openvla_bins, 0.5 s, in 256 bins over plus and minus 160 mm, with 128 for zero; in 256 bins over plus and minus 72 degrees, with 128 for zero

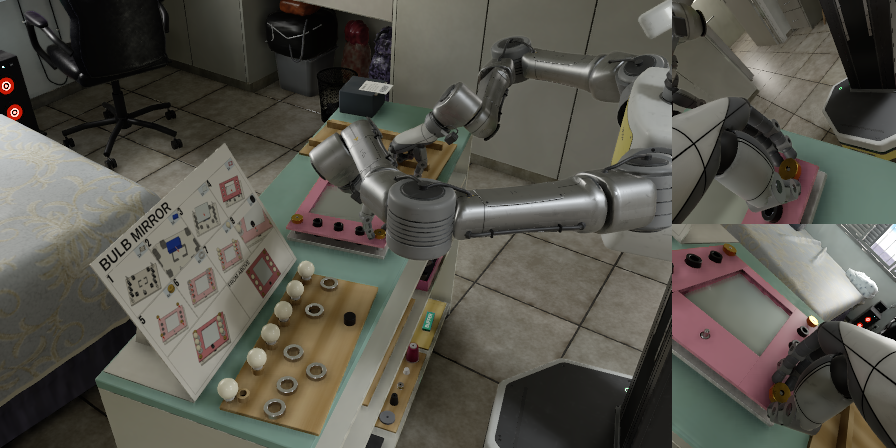R 170 -112 1621, 1 81 59, -97 -13 19, 22, tips 15 31 134, 26 69 136, 6 70 136, -11 47 60. L 95 15 1448, 0 81 58, -86 30 -42, 23, tips 15 -30 134, 26 -68 136, 7 -70 134, -11 -47 60. Base. Camera 1740, -1 -81 -59

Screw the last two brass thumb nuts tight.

128 128 128 128 60 78 73 128 126 128 128 131 128 128 131 127 128 126 131 128 128 127 128 58 79 65 128 130 128 127 123 128 128 128 129 128 129 132 128 128 128
